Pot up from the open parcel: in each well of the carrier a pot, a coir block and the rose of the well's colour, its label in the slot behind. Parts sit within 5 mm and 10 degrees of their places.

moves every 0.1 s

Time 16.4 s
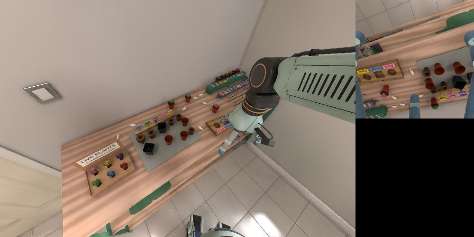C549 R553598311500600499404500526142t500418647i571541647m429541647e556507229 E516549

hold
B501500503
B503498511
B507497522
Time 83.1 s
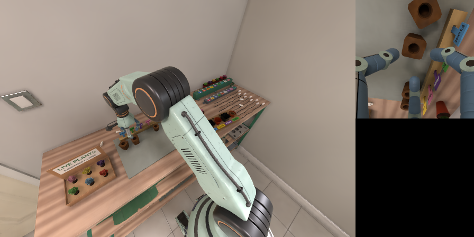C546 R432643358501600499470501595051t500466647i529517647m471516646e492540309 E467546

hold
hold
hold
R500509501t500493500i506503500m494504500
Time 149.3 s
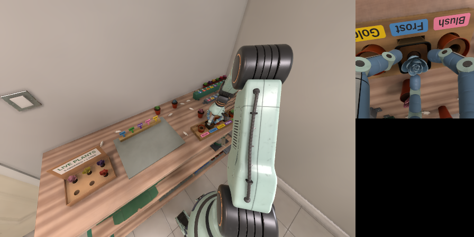C546 R558650388486599499402486511043t500471647i526515647m475515647e550532324 E467546

R500484500
R494479497500501500500
R483479492
R470483487500502500500
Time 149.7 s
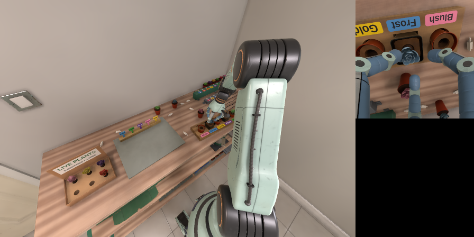C546 R556644387486599499402486512043t500471647i526515647m474515647e547528319 E467546

R458490481500504499500
R453496479500505499500
R451498479500505500500
R451499479500505500500
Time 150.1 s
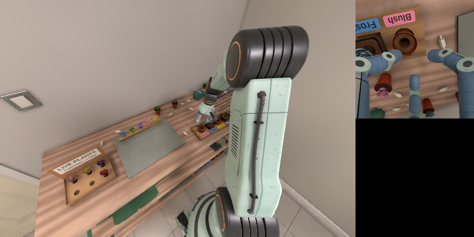C546 R538640379488599500402488518043t500471647i526515647m474515647e539522310 E467546

R451499479500506500500
R451500479500506500500
R452500479500506500500
R452500479500507500500
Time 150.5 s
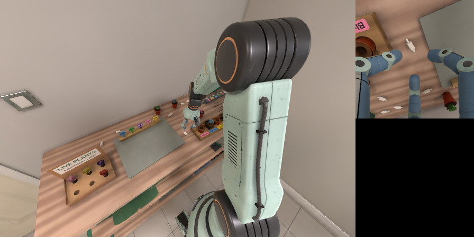C546 R514639369489599502404489528043t500471647i526515647m474515647e532518303 E467546

R451500478500507500500
R451500478500507500500
R451500478500507500500
R452500479500507500500
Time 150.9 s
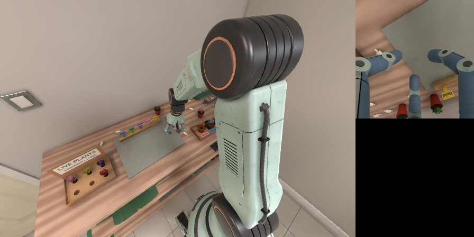C546 R493640359491600503408490538043t500471647i526515647m474515647e525517298 E467546

R451500479500507500500
R451500479500508500500
R452500479501508500500
R452500479501507500500
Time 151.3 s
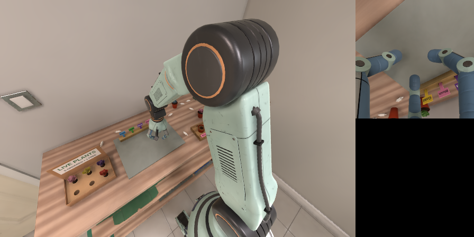C546 R472640349493600506413491548043t500471647i526515647m474515647e518518296 E467546

R451499479500507501500
R452500479500507501500
R452500478500507500500
R452500478500507500500
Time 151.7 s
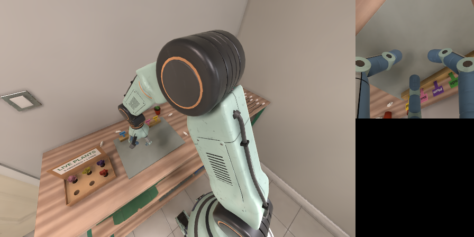C546 R450639340494600507418491557043t500471647i526515647m474515647e508522295 E467546

R451500479501507500500
R451500479501507500500
R452500479500506501500
R452501479500506501500
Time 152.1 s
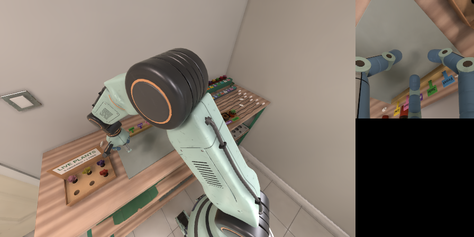C546 R429639331496599509424491565043t500471647i526515647m474515647e497527293 E467546

R452502479501506500500
R452503479501505500500
R452503479500505501500
R457506481500504501500
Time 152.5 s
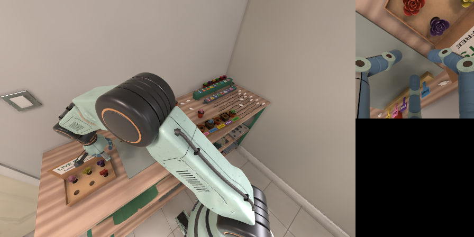C546 R411640322497599511429491570043t500471647i526515647m474515647e483537290 E467546

R464509484501503500500
R475512489501502500500
R487515494500501501500
R497513499
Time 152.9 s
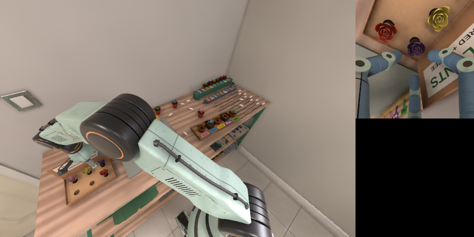C546 R397646316498599512432490573043t500471647i526515647m474515647e475545288 E467546

R500506500
hold
hold
hold
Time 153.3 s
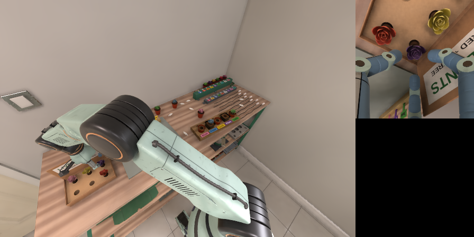C546 R397647316497599511432490573043t500471647i526515647m474515647e474546289 E467546

R500509501t500501500i499499500m501499500
R500518502
R499524503
R499526504
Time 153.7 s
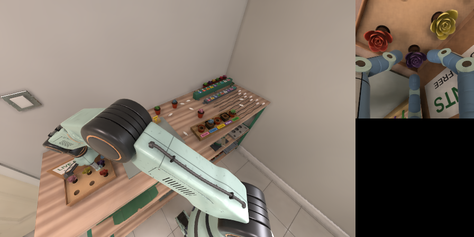C546 R397654317497599511432490573041t500472647i525514647m475514647e472549289 E467546

R499522503
R499516502
R500509501
hold
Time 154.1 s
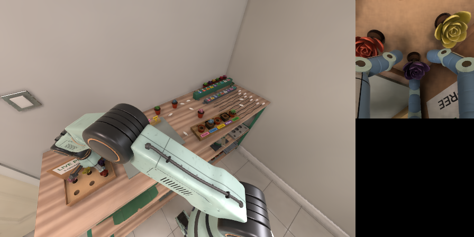C546 R396661318497599511432490573041t500472647i525514647m475514647e470553291 E467546

hold
R500500500t500506500i494497500m506497500
R500501500t500512500i489494500m511494500
R500502500t500512500i489494500m511494500
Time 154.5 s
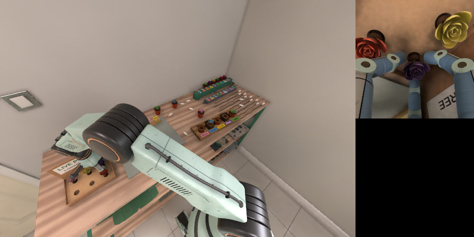C546 R396662318497599511432490573026t500480647i518511647m481511647e470553291 E467546

R500502500t500512500i489494500m511494500
Rt500504498i495497497m506497497
R500501500t500504499i496497499m505498499
Rt500503499i496497498m504497498
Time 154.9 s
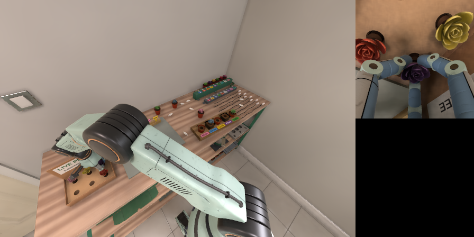C546 R396662318497599511432490573009t500487646i511506646m490506646e470553291 E467546

Rt500502501i499499501m501499501
Rt500501500i498499499m502498499
Rt500502499i496498498m504498498
Rt500502498
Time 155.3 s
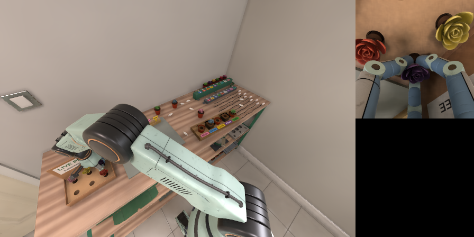C546 R396662318497599511432490573005t500489646i509505645m491505645e470553291 E467546

R500498499t500504498i496497498m504498498
R500489499t500503499
R501478500i496498498
R504467502500499500500
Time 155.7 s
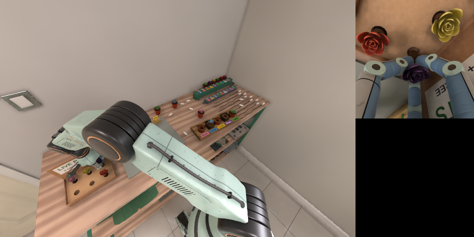C546 R397656318497599511432490573004t500490645i509505646m492505645e471551290 E467546

R510462505
R521461510499498500500t500501500i497498499m503499499
R533464515499497499500
R542471519499496499500
